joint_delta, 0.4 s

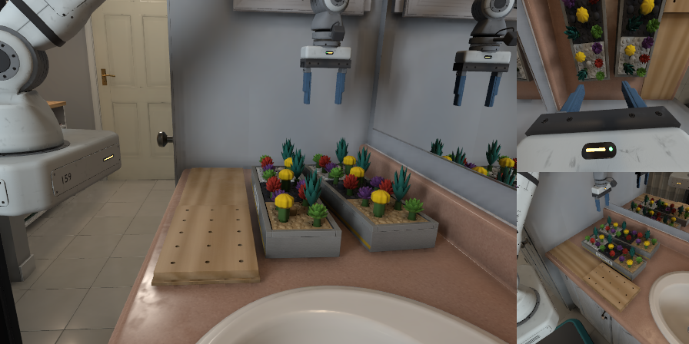R joints -24 42 73 0 65 99, 652 265 231, 0 0 -100, -96 -26 0, 69. Torso joints 553. Base. Camera 577 -630 302, -8 96 -28, 100 9 2

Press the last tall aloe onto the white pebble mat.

R500493510500499500500 B500500500
